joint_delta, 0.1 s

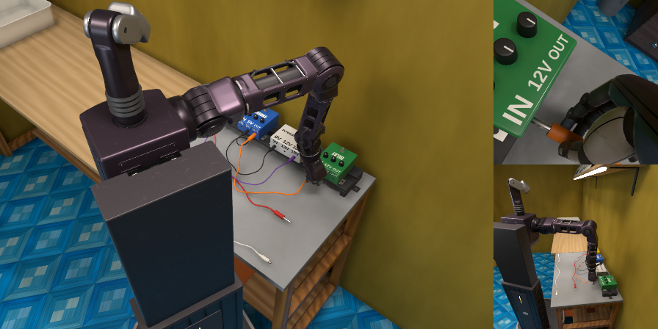R joints 26 99 -107 99 -120 21 17, 91 -534 67, 46 -2 -89, -87 -22 -44, 8, tips 11 30 104, 21 50 105, 5 52 105, -9 36 47, -18 35 43. Torso joints 801. Base. Camera -618 124 1136, 59 -34 -73, -50 -87 0

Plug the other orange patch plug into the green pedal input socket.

R492494516474559496441492t508540475i495478489m499482490r500500500l500500500 B500500500
